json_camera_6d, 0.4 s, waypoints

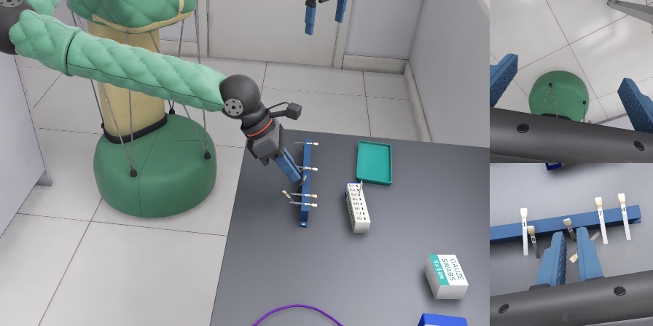R 104 21 1093, 56 73 39, -8 52 -85, 13. L 207 -364 1332, -3 78 63, -73 41 -55, 110. Camera 755, 3 -78 -62
{"right": {"position": [0.104, 0.021, 1.093], "rotation": [0.824, -0.447, -0.349, -0.078, 0.520, -0.851], "gripper": 0.013}, "left": {"position": [0.207, -0.364, 1.332], "rotation": [0.685, 0.473, -0.555, -0.728, 0.414, -0.547], "gripper": 0.110}}

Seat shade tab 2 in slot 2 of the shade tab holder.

{"right": {"position": [0.104, 0.025, 1.096], "rotation": [0.839, -0.427, -0.337, -0.080, 0.516, -0.853], "gripper": 0.013}, "left": {"position": [0.207, -0.364, 1.332], "rotation": [0.685, 0.472, -0.555, -0.728, 0.412, -0.547], "gripper": 0.110}}
